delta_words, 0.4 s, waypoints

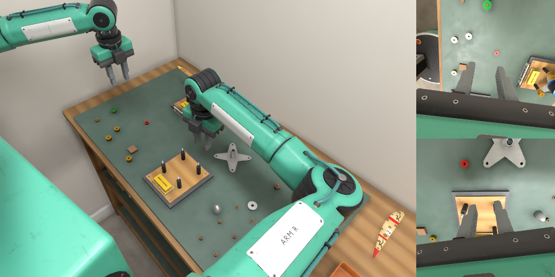R -7 644 565, -1 100 -1, 79 0 -62, 28. L -272 552 750, 0 100 0, 73 0 68, 35. Base. Camera 769, 1 74 67, 100 -1 0

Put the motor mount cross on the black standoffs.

R right 99 down 52 away 32 tipaway 0 L right 0 B500500500
